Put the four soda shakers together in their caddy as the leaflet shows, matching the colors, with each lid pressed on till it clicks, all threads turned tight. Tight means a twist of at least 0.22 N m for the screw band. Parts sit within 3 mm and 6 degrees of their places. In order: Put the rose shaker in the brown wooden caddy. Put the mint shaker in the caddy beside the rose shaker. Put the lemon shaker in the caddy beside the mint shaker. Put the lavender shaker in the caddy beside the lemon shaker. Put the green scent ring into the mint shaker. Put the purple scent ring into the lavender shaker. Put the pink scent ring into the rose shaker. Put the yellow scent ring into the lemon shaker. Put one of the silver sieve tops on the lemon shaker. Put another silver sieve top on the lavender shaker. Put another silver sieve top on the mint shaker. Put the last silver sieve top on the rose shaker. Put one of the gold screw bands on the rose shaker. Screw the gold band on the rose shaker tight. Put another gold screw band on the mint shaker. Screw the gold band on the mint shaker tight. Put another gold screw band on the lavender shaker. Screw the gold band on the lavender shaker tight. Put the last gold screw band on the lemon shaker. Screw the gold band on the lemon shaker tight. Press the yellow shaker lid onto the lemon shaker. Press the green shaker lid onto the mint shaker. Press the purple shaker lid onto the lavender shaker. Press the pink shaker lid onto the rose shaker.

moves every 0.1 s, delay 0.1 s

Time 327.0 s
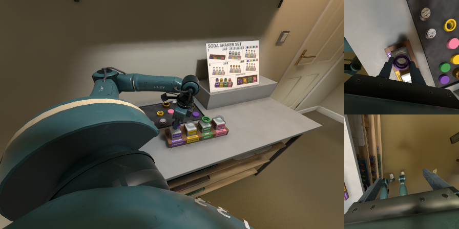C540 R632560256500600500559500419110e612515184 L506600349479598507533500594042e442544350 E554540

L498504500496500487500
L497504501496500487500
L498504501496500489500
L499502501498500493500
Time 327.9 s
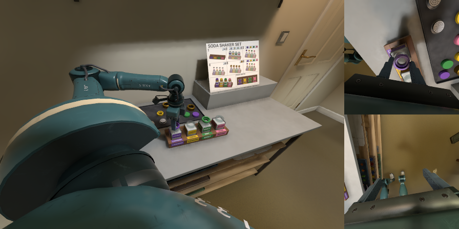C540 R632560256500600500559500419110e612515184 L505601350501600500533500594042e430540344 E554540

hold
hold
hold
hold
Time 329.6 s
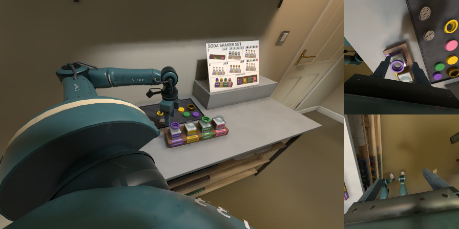C540 R632560256500600500559500419110e613515184 L494596357501600500532500595058e420535336 E554540

L457515528e480492480
L457516528500498500500
L458517529
L458518528501498500500
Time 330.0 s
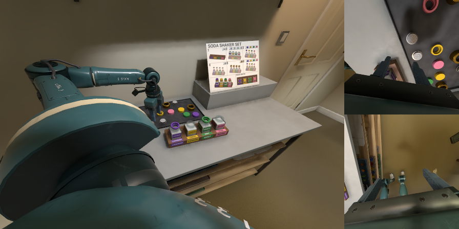C540 R632560256500600500559500419110e613515184 L475602370501600499530501596058e413532329 E554540

L458519527
L458519528500498500500
L459519528e500505501
L462519526501499501500
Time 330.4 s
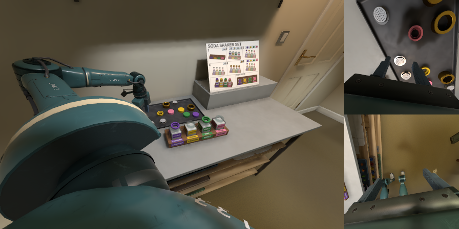C540 R632560256500600500559500419110e613515184 L457611382501600499527501596058e412532328 E554540

L470518520
L480516513
L490510507
hold
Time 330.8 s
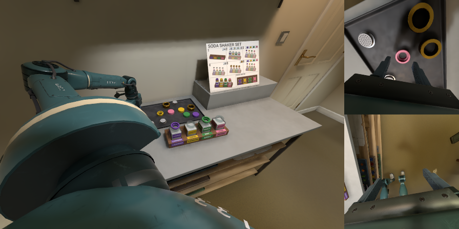C540 R632560256500600500559500419110e613515184 L445618390500600499527501596058e414533329 E554540

hold
hold
L500506500
L501511500
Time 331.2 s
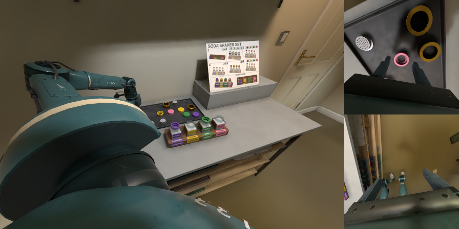C540 R632560256500600500559500419110e613515184 L445619390500600500527500596058e414533330 E554540

L501512500
L500510500
hold
hold
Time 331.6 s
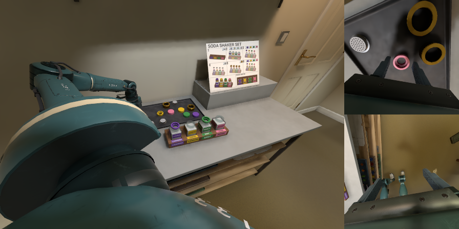C540 R632560256500600500559500419110e613515184 L445624390500600499527500596058e415534331 E554540

L501500500
hold
hold
hold
L500500500501500500472
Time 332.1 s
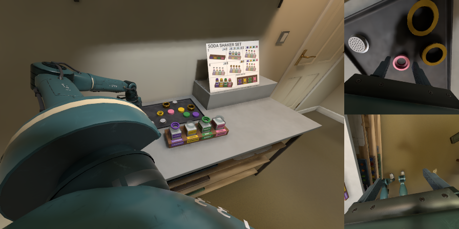C540 R632560256500600500559500419110e613515184 L445624390500600500527500596058e415534331 E554540

hold
hold
hold
hold
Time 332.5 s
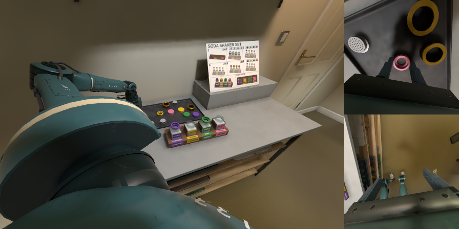C540 R632560256500600500559500419110e613515184 L445624390500600500527500596043e415534331 E554540

hold
L502495499500500500490
L507488498
L518482496
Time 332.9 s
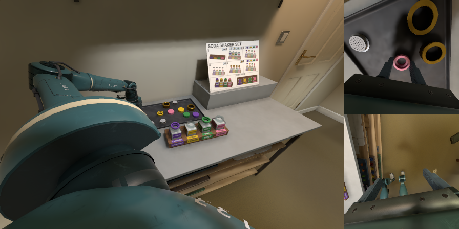C540 R632560256500600500559500419110e613515184 L446621389500600501527499596043e414533330 E554540

L533479494499500500500
L545479492499500501500
L553481490500500503500
L555483489501500504500
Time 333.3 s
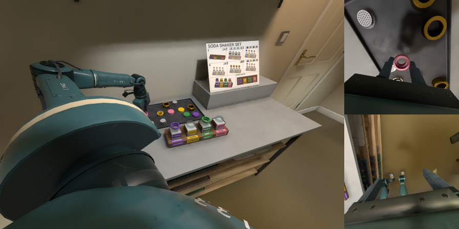C540 R632560256500600500559500419110e613515184 L465612386498600501526500596043e417534334 E554540

L556484489501500503500
L556484489501500503500
L556483489500500504500
L556484489500499504500
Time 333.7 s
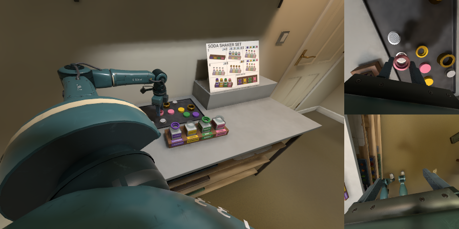C540 R632560256500600500559500419110e613515184 L489605381492600502526500597043e429540343 E554540

L556484489501499503500
L555484489501500503500e545509521
L555484489501500504500
L557484490502500504500
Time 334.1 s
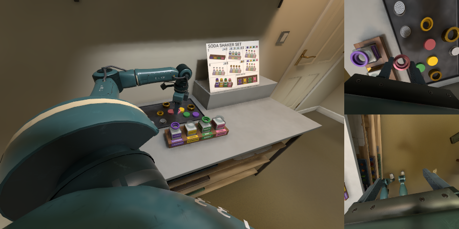C540 R632560256500600500559500419110e613515184 L514598376487599503525500597043e450545353 E554540

L557488489501500503500
L556490489501500503500
L557493489501500503500
L556497489501500504500
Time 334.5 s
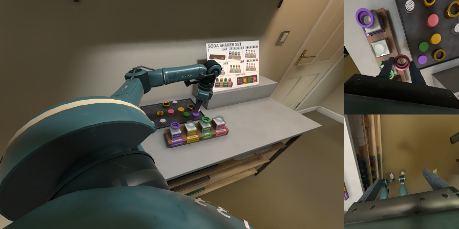C540 R632560256500600500559500419110e613515184 L540593371482598504525500597043e476546355 E554540

L555501489502500504500e559493491
L546504491e548490490
L534505494
L519505497
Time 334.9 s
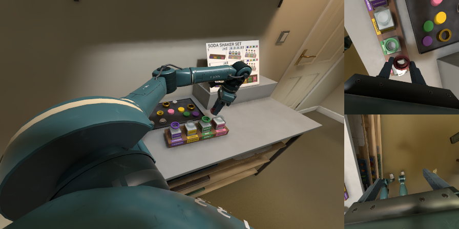C540 R632559256500600500559500419110e612515184 L559594367478597506524500597043e498543351 E554540

L508503499
hold
hold
hold
L505502499
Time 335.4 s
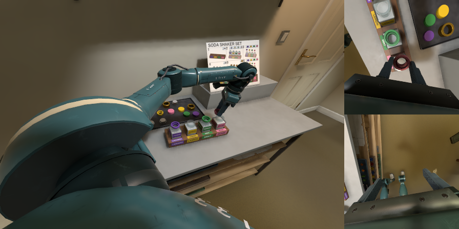C540 R632558256500600500559500419110e612515184 L562595367479598506525500597043e500543350 E554540

L510504498
L510505497501500501500
L507505498
L504506500
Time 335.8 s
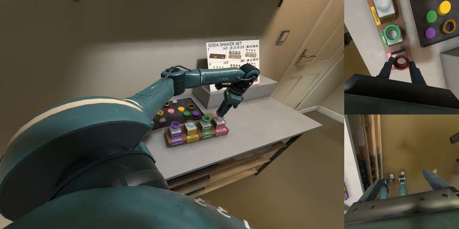C540 R632559256500600500559500419110e612515184 L565596366478597506525499597043e504544348 E554540

L502506500
L504503499
L506500498500500499500
L504500499
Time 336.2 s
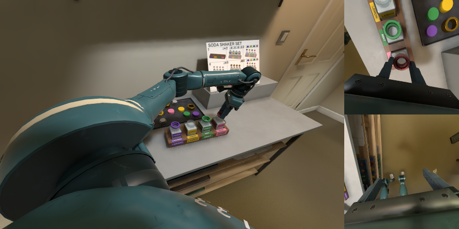C540 R632558256500600500559500419110e612515184 L567598365478597506525499597043e506544348 E554540

L501501500499500497500
L499503501498500492500
L497504501497500487500
L496505501497500487500
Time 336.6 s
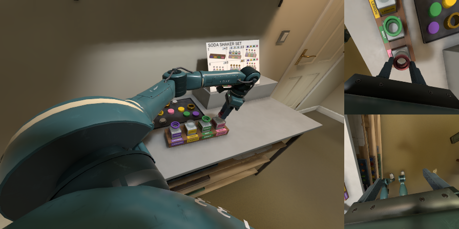C540 R632559256500600500559500419110e612515184 L567599365487599504525499597043e499546351 E554540

L497506501497500490500
L498505500498500495500
L498505500499500499500
hold
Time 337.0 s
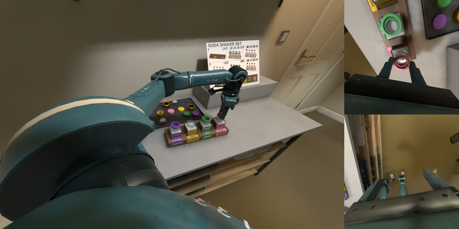C540 R632558256500600500559500419110e612515184 L567599366501600501524499597043e493547353 E554540

hold
L499501500
L498497500
L499494500
L499491500501500503500
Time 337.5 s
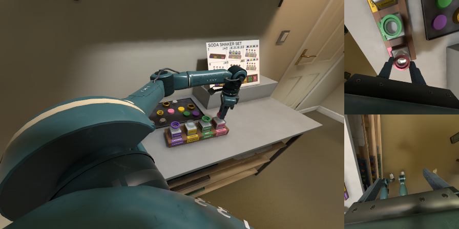C540 R632559256500600500559500419110e612515184 L566598366500600501524499597043e493546352 E554540

L496491501502500508500
L493493502503500511500
L490495503503500513500
L489497503503500513500
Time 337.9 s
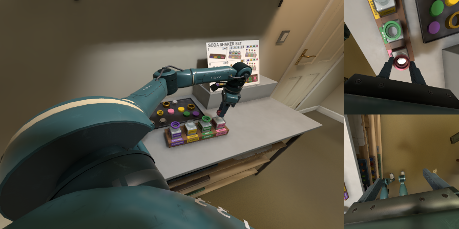C540 R632558256500600500559500419110e612515184 L564595366488599504525499597043e498544351 E554540

L494498501
L498499500501500502500
hold
hold
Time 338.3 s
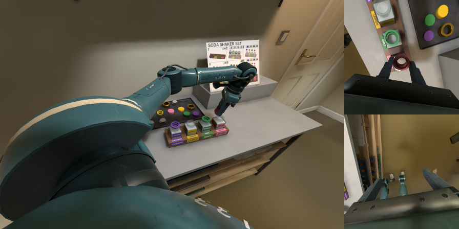C540 R632558256500600500559500419110e612515184 L562594367478597506525499597043e500543350 E554540

L506503499
L511505497499500500500
L510506497
L507506498
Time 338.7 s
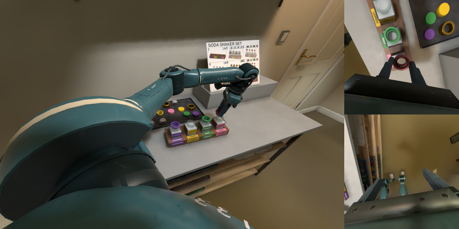C540 R632558256500600500559500419110e612515184 L565596366478597505525500597043e504544349 E554540

L504506500
L503506500
L504503499
L506501498
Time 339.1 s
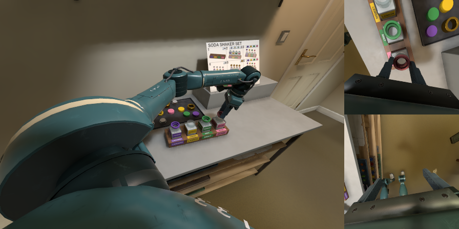C540 R632558256500600500559500419110e612515184 L566598365478597506525500597043e505545348 E554540

L504500499500500499500
L501501500500500497500
L499503501498500492500
L497504501496500487500
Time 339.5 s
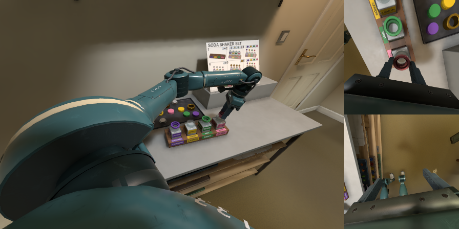C540 R632558256500600500559500419110e612515184 L568598365482598505525499597043e503545349 E554540

L496506501496500487500
L496507501497500490500
L497506500498500495500
hold
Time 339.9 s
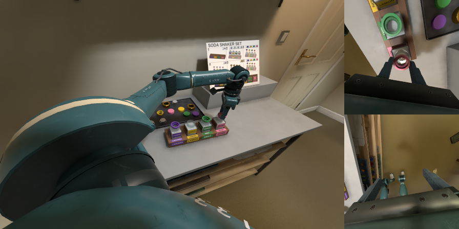C540 R632558256500600501559500419110e612515184 L567599366500600501525499597043e493547353 E554540

hold
L499501500500500501500
L498498501
L498494501500500501500
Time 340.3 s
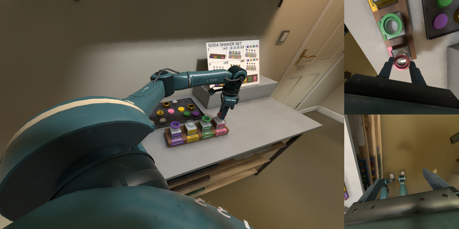C540 R632559256500600500559500419110e612515184 L566599366500600500525500597043e493547352 E554540

L498491500501500503500
L496491500502500507500
L493493502503500511500
L490495503504500513500
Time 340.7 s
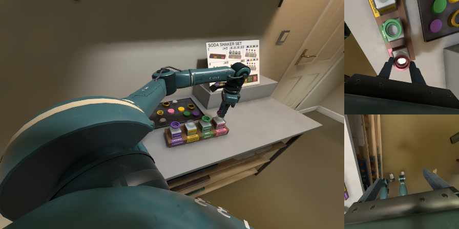C540 R632558256500600500559500419110e612515184 L565595366490599503525500597043e496545352 E554540

L490496503503500513500
L494498501502500508500
hold
L499500500
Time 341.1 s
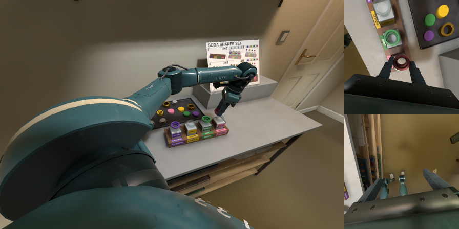C540 R632558256500600500559500419110e612515184 L562594367478597506525499597043e500543350 E554540

hold
L501501500
L505503499
L509504497500500501500
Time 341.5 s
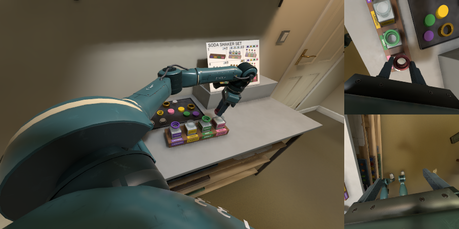C540 R632558256500600500559500419110e612515184 L563595367478597506525499597043e501543350 E554540

L509505497
L507506498500500501500
L504507499
L503506500
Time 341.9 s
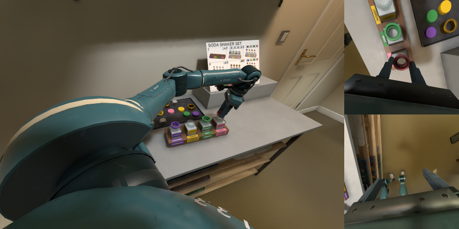C540 R632558256500600500559500419110e612515184 L566597365477597506525500597043e505544348 E554540

L504503499
L506500498
L504500499500500499500
L501501500500500497500
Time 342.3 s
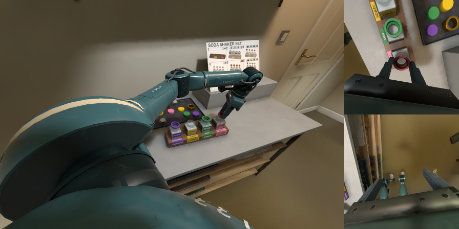C540 R632559256500600500559500419110e612515184 L567598365477597506525500597043e507545347 E554540

L499503501498500492500
L498504501496500488500
L497505501496500487500
L496506501497500489500
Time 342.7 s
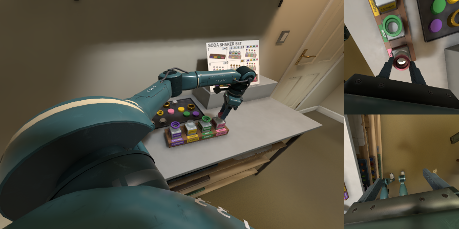C540 R632558256500600501559500419110e612515184 L567599365494600502525500597043e497546351 E554540

L497506500
L498505500
L499505500500500501500
hold
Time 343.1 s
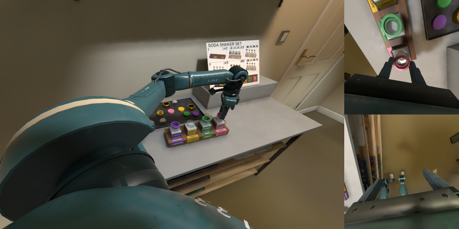C540 R632559256500600500559500419110e612515184 L567599366499600501525499597043e494547352 E554540

hold
L498500500
L498495500
L497490501501499505500
L494488502502500509500
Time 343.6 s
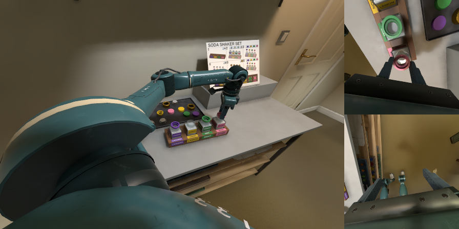C540 R632558256500600500559500419110e612515184 L566598365497600501524500597043e495546352 E554540

L490492503503500513500
L488495504504500514500
L492498502503500509500
L498499500501500503500
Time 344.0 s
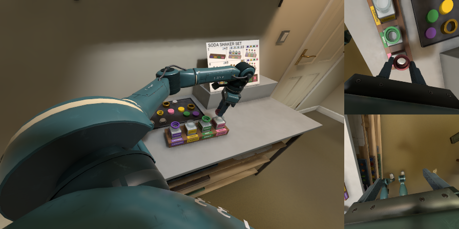C540 R632558256500600500559500419110e612515184 L562595367480598506524499597043e500543350 E554540

hold
L500500500
L501500500
L505502499500500501500
L510504498
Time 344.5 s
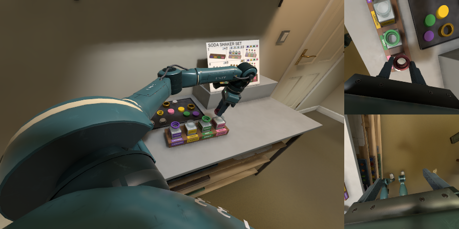C540 R632558256500600500559500419110e612515184 L562595367478597506524500597043e501543350 E554540

L510505499501500501500
L507506499501500501500
L504506499
L503505500
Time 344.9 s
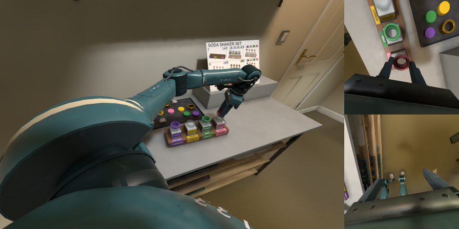C540 R632558256500600500559500419110e612515184 L566597366476597507524499597043e506544348 E554540

L504503500
L505501498
L504500498500500499500
L502501500499500497500
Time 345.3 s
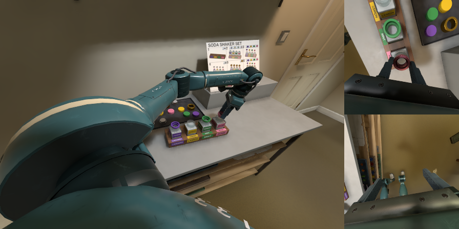C540 R632558256500600500559500419110e612515184 L567598365476597507524499597043e507544347 E554540

L499503501498500492500
L497504501497500488500
L496505501496500487500
L496506501497500489500
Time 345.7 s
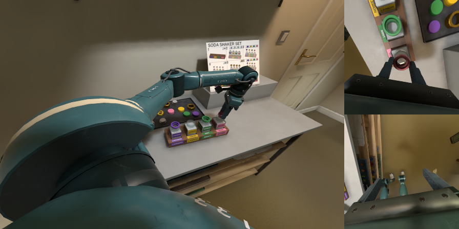C540 R632558256500600500559500419110e612515184 L567599366490599503524499597043e498546351 E554540

L497505500498500494500
hold
hold
L499499500
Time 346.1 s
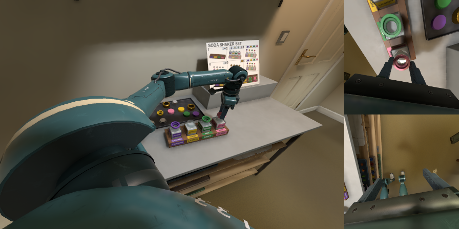C540 R632559256500600500559500419110e612515184 L567599366499600501524499597043e494547352 E554540

L499495500500500502500
L497490501501500505500
L494489501502500509500
L490492502503500513500
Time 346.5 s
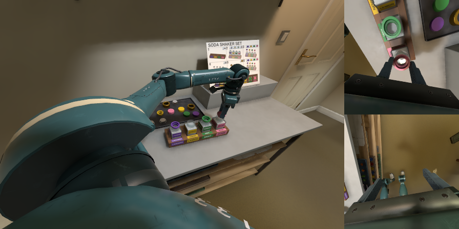C540 R632558256500600500559500419110e612515184 L566596366494600502524500597043e497545352 E554540

L488495502504500514500
L492498501503500509500
L497499501
hold
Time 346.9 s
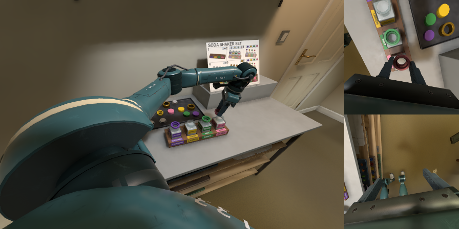C540 R632558256500600500559500419110e612515184 L562594367478597506524499597043e500543350 E554540

hold
L506502498
L510504497500500501500
L510505498
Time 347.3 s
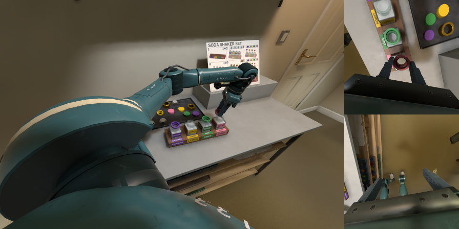C540 R632558256500600500559500419110e612515184 L564595366477597506524500597043e503544349 E554540

L507506498500500501500
L504506499
L503505499
L504503499
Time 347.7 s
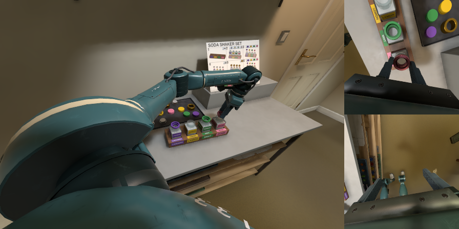C540 R632558256500600500559500419110e612515184 L566598366476597506524500597043e506545348 E554540

L505501499
L504500499500500499500
L502500500500500497500
L499503501498500492500
